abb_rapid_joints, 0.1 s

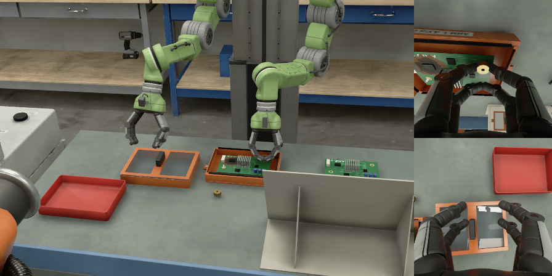R joints 11 -34 89 47 26 -88 105, 560 -289 135, 46 -9 -89, -2 -100 9, 55, tips 19 -36 146, 18 36 147, -18 36 146, -18 -36 146. L joints -25 -21 37 91 25 -108 -30, 459 62 44, 34 1 -94, -3 100 0, 15, tips 18 15 145, 18 -16 145, -18 -5 141, -18 5 141. Torso joints 800. Base. Camera 1821 212 917, -84 -20 -50, -21 98 -5
T_ROB_R: MoveAbsJ [10.7,-34.1,89.2,46.9,25.8,-88.4,105.1], vmax, fine, tool0;
T_ROB_R: g_MoveTo 55.2;
T_ROB_R: Set_thumb [18.6,-35.7,146.5];
T_ROB_R: Set_index [18.4,35.5,146.5];
T_ROB_R: Set_middle [-18.4,35.9,146.4];
T_ROB_R: Set_ring [-18.4,-35.9,146.3];
T_ROB_L: MoveAbsJ [-25.3,-21.1,36.8,90.9,25.3,-107.6,-29.8], vmax, fine, tool0;
T_ROB_L: g_MoveTo 14.6;
T_ROB_L: Set_thumb [18.3,15.0,145.2];
T_ROB_L: Set_index [18.4,-15.6,145.4];
T_ROB_L: Set_middle [-18.4,-4.9,141.1];
T_ROB_L: Set_ring [-18.4,5.0,141.1];
Set_torso [800.2];
Set_base [0.0,0.0,0.0];

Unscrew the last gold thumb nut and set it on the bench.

T_ROB_R: MoveAbsJ [10.7,-34.1,89.2,46.9,25.9,-88.4,105.1], vmax, fine, tool0;
T_ROB_R: g_MoveTo 55.6;
T_ROB_R: Set_thumb [18.5,-35.8,146.5];
T_ROB_R: Set_index [18.4,35.1,146.5];
T_ROB_R: Set_middle [-18.4,35.4,146.2];
T_ROB_R: Set_ring [-18.4,-35.3,146.2];
T_ROB_L: MoveAbsJ [-29.3,-18.1,39.1,84.8,21.9,-116.2,3.5], vmax, fine, tool0;
T_ROB_L: g_MoveTo 0.2;
T_ROB_L: Set_thumb [18.5,-10.9,131.3];
T_ROB_L: Set_index [18.4,20.9,123.9];
T_ROB_L: Set_middle [-18.4,18.6,126.5];
T_ROB_L: Set_ring [-18.4,-18.6,126.5];
